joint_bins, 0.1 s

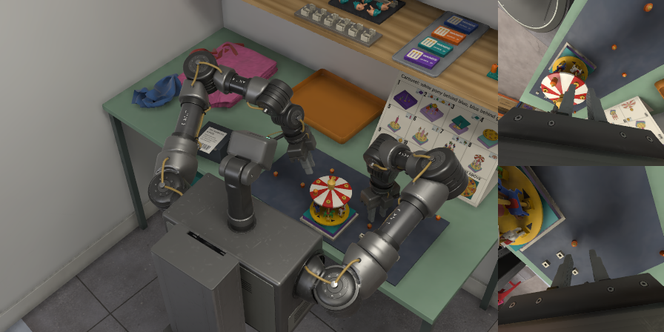R joints 112 13 -122 100 -60 17 -70, 525 -128 73, -1 0 -100, 90 -43 0, 31. L joints 113 28 -96 118 -67 12 119, 480 92 192, 13 -30 -94, 92 39 0, 22. Torso joints 627. Base. Camera -653 -635 1566, 53 46 -71, 61 -79 -5

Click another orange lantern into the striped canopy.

126 126 128 128 129 126 130 73 130 123 118 113 122 136 114 51 128 128 128 128
